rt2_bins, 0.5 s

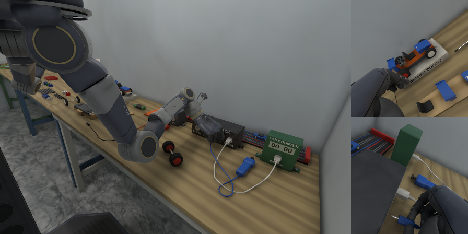R 533 -384 30, 23 -11 -97, -7 -99 10, 0, tips 17 35 106, 18 56 108, 6 45 61, -10 44 55, -22 42 50. L 427 538 196, 0 0 -100, -100 0 0, 96, tips 15 12 123, 21 -106 124, 4 -106 125, -13 -107 122, -28 -104 102. Base. Camera -59 -620 414, 72 56 -41, 62 -78 4

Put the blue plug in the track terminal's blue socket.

0 139 128 128 129 128 122 255 128 128 128 128 128 128 128 128 128 128 128 128 128 128 128 128 128 128 128 128 128 0 128 128 128 128 128 128 128 128 128 128 128 128 128 128 128 128 128 128
